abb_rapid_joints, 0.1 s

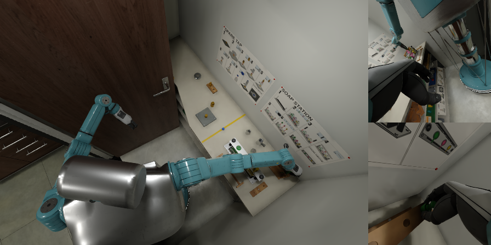R joints 3 43 106 44 -40 -56 46, -90 -825 984, -3 -2 -100, -73 -68 3, 17, tips 15 32 124, 24 64 125, 5 64 125. L joints 57 1 -51 52 79 -98 -95, 431 4 1070, -2 -2 -100, 71 71 -3, 45, tips 16 -17 125, 24 -76 126, 6 -77 126. Torso joints 523. Base. Camera -44 -221 2169, 34 -8 -94, -28 -96 -2
T_ROB_R: MoveAbsJ [3.1,43.3,105.6,43.9,-39.6,-56.2,45.8], vmax, fine, tool0;
T_ROB_R: g_MoveTo 17.4;
T_ROB_R: Set_thumb [15.1,31.6,123.6];
T_ROB_R: Set_index [24.0,63.9,124.9];
T_ROB_R: Set_middle [5.4,64.2,124.7];
T_ROB_L: MoveAbsJ [56.6,1.0,-50.6,51.8,79.0,-97.8,-94.5], vmax, fine, tool0;
T_ROB_L: g_MoveTo 44.5;
T_ROB_L: Set_thumb [15.6,-17.1,124.6];
T_ROB_L: Set_index [23.9,-76.4,125.7];
T_ROB_L: Set_middle [6.1,-76.8,125.7];
Set_torso [523.0];
Set_base [0.0,0.0,0.0];

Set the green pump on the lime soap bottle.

T_ROB_R: g_MoveTo 1.9;
T_ROB_R: Set_thumb [18.1,59.4,111.6];
T_ROB_R: Set_index [21.9,48.2,119.1];
T_ROB_R: Set_middle [5.2,49.4,118.3];
T_ROB_L: g_MoveTo 44.3;
T_ROB_L: Set_thumb [15.5,-17.2,124.6];
T_ROB_L: Set_index [23.8,-76.4,125.6];
T_ROB_L: Set_middle [6.2,-76.8,125.7];
Set_base [0.0,-0.1,0.0];
